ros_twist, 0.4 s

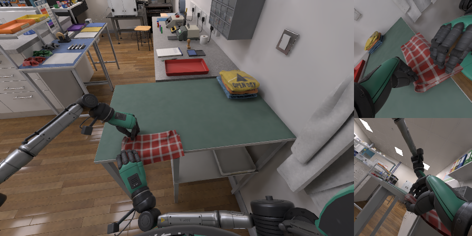R 375 152 906, 82 33 -47, 44 19 88, 37, tips 15 21 124, 21 72 125, 4 74 125, -13 72 121, -28 75 109. L 483 131 915, 1 -2 -100, 2 100 -2, 0, tips 13 -49 124, 22 -48 125, 4 -48 125, -13 -47 122, -28 -49 110. Base. Head -8 45. Camera 91 -11 1423, 68 -10 -72, -14 -99 0

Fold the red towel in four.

right_twist: {linear: {x: -0.008, y: -0.002, z: 0.007}, angular: {x: 0.00, y: 0.00, z: 0.00}}
right_gripper: {position: 0.025}
right_thumb: {thumb_x: 0.000, thumb_y: 0.012, thumb_z: 0.001}
right_index: {index_x: 0.000, index_y: -0.011, index_z: 0.001}
right_middle: {middle_x: 0.000, middle_y: -0.016, middle_z: 0.000}
right_ring: {ring_x: 0.000, ring_y: -0.010, ring_z: 0.000}
right_little: {little_x: 0.000, little_y: -0.015, little_z: -0.001}
left_twist: {linear: {x: 0.000, y: 0.000, z: 0.000}, angular: {x: 0.00, y: 0.00, z: 0.00}}
left_gripper: {position: 0.000}
left_thumb: {thumb_x: 0.000, thumb_y: 0.000, thumb_z: 0.000}
left_index: {index_x: 0.000, index_y: 0.000, index_z: 0.000}
left_middle: {middle_x: 0.000, middle_y: 0.000, middle_z: 0.000}
left_ring: {ring_x: 0.000, ring_y: 0.000, ring_z: 0.000}
left_little: {little_x: 0.000, little_y: 0.000, little_z: 0.000}
cmd_vel: {linear: {x: 0.000, y: 0.000}, angular: {z: 0.000}}
head: {pan: 0.00, tilt: 0.00}
